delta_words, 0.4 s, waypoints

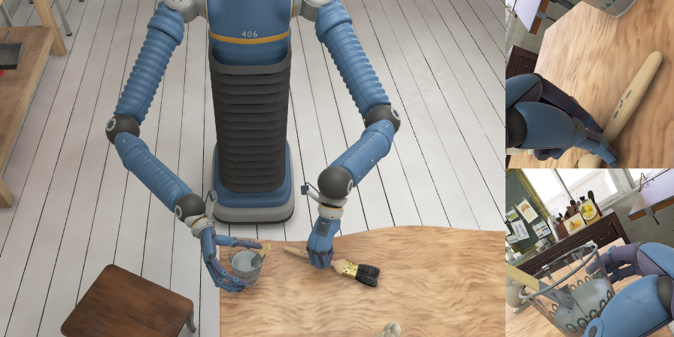R -22 1069 579, 91 21 -35, -33 -13 -94, 112, tips 15 -22 141, 23 105 142, 6 105 142, -10 106 137. L 182 1118 615, 23 97 -13, 52 -1 85, 10, tips 16 -19 145, 15 -53 143, 6 -36 80, -9 -32 71. Camera 2014, -1 76 65, 100 1 0

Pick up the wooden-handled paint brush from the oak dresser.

R right 0 close 1t500500500i500500500m500500500r500500500 L right 2 down 10 away 2 tipaway 1 close 10t500476499i504524488m500501497r500500497
